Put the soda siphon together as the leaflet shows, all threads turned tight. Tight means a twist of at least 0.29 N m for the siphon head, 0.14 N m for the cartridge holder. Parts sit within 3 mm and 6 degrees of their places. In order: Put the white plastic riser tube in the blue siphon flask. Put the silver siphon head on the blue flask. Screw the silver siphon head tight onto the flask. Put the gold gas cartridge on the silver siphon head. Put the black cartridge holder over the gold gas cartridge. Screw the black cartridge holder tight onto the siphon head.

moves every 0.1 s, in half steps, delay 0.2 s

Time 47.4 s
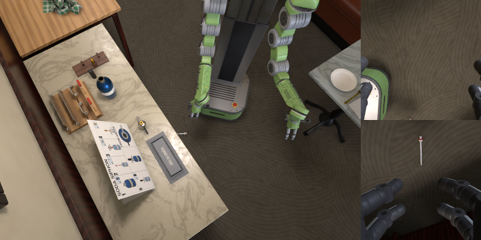C570 R522905415479598499506500400042t518471647i518529647m482529647r482471646e544817487 L674862371520598497486500401126t518573647i518427647m482427647r482573647e645807448

R500540502e500542500 L498540502e500542498
R498542500e500542498 L500540502e500542500
R498542500e500542498 L500542502e500542500
R500540500e500542500 L500540502e500542498
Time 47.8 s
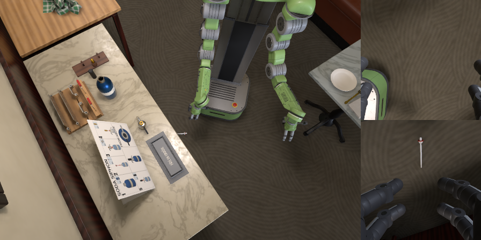C570 R522914415479598499506500400042t518471647i518529647m482529647r482471646e544826487 L674871371520598497486500401126t518573647i518427647m482427647r482573647e645816448

R500538502e500542500 L498538502e500542498
R500540502e500542500 L498540502e500542498
R500542502e500542500 L500540500e500542498
R500542500e500542498 L500542500e500542498
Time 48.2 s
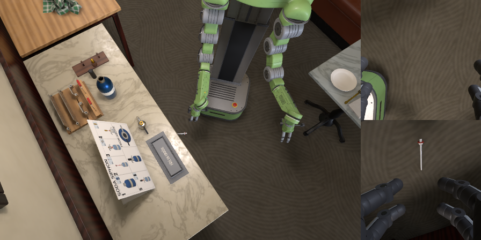C570 R522923415479598499506500400042t518471647i518529647m482529647r482471646e544835487 L674880371520598497486500401126t518573647i518427647m482427647r482573647e645825448

R498540500e500542500 L500540502e500542500
R498542500e500542500 L498542502e500542500
R500540502e500542500 L500538502e500542498
R500534502e500542502 L500534502e500540498
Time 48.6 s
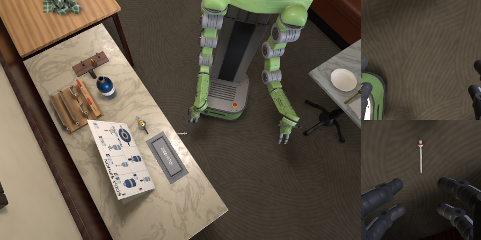C570 R522932415479598499506500400042t518471647i518529647m482529647r482471646e544844487 L674889371520598497486500401126t518573647i518427647m482427647r482573647e645834448

R500526502e501540504 L500526500e500538498
R500520502e500528502 L498520502e500528498
R500512500e500514498 L500510500e500514498
hold
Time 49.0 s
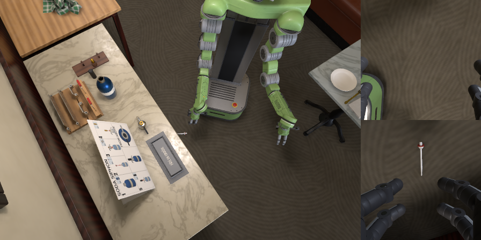C570 R522938415479598499506500400042t518471647i518529647m482529647r482471646e544851488 L674895371520598497486500401126t518573647i518427647m482427647r482573647e646841448

hold
hold
R500502500 L498502502
R500508500e500508500 L500506502e500508500
R500516502e500518500 L500514502e500516500
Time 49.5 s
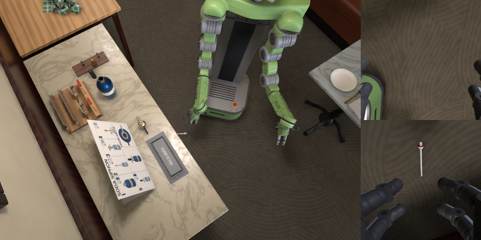C570 R522939415479598499506500400042t518471647i518529647m482529647r482471646e544853488 L674896371520598497486500401126t518573647i518427647m482427647r482573647e646842448

R498522502e500526500 L500522502e500524500
R498528500e500530500 L500528500e500530500
R500536500e500538500 L500536500e500538498
R500544502e500542498 L498542500e500544500
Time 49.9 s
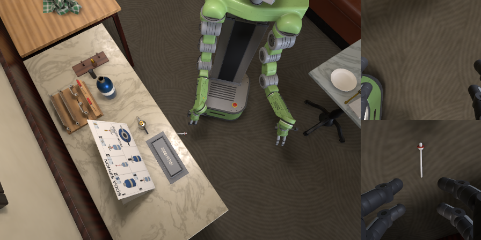C570 R522944415479598499506500400042t518471647i518529647m482529647r482471646e544857488 L674901371520598497486500401126t518573647i518427647m482427647r482573647e646847448

R500550502e499542496 L498550502e500544500
R500552500e499540494 L500552502e500542500
R500546500e499542496 L500546502e500542500
R500544502e500542500 L500542500e500544500
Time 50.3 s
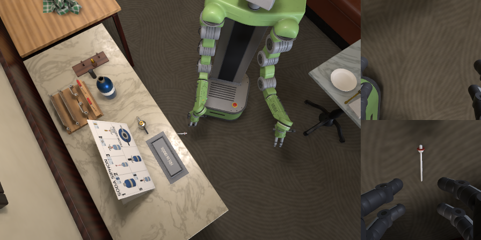C570 R522953415479598499506500400042t518471647i518529647m482529647r482471646e544864487 L674910371520598497486500401126t518573647i518427647m482427647r482573647e645854448

R500542502e500542500 L498540502e500542500
R500538502e500542500 L498538502e500540500
R498538500e500542500 L500538500e500542498
R498542500e500542498 L500542500e500542498
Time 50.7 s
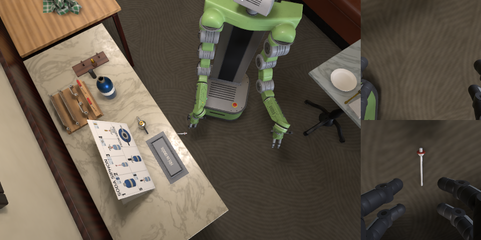C570 R522964415479598499506500400042t518471647i518529647m482529647r482471646e544875487 L674921371520598497486500401126t518573647i518427647m482427647r482573647e645865448

R500542500e500542500 L500540502e500542500
R500540500e500542500 L500540502e500542500
R500540500e500542500 L500540502e500542500
R500542502e500542500 L498542500e500542498
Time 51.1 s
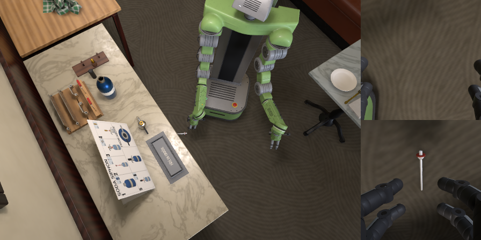C570 R522973415479598499506500400042t518471647i518529647m482529647r482471646e544884487 L674930371520598497486500401126t518573647i518427647m482427647r482573647e645874448

R500542502e500542500 L498540500e500542498
R500540500e500542500 L500538500e500542500
R500542500e500542498 L500540502e500544500
R500540500e500542500 L500542502e500542500
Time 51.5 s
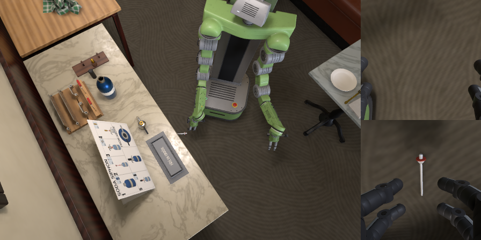C570 R522982415479598499506500400042t518471647i518529647m482529647r482471646e544894487 L674939371520598497486500401126t518573647i518427647m482427647r482573647e645884448

R500542500e500542500 L500542500e500542500
R500540500e500542500 L500540500e500542500
R500542502e500542500 L500542500e500542500
R500540500e500542500 L500538502e500542500
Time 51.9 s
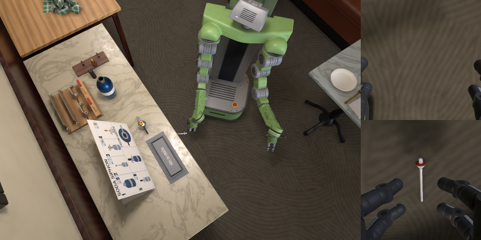C570 R522991415479598499506500400042t518471647i518529647m482529647r482471646e544903487 L674948371520598497486500401126t518573647i518427647m482427647r482573647e645893448

R500542500e500542500 L500540502e500542500
R498540500e500542500 L500540500e500542500
R498542502e500542500 L498542500e500542500
R500542500e500542500 L498542500e500542500
